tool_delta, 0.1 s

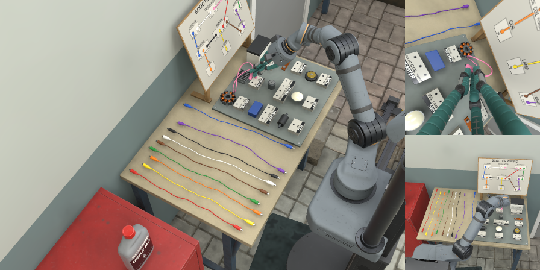R 121 1508 1374, -63 77 10, -76 -64 12, 9. Base. Camera 1653, -5 82 57, 100 6 0

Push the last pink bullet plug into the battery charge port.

R448487492501487467498 B500500500
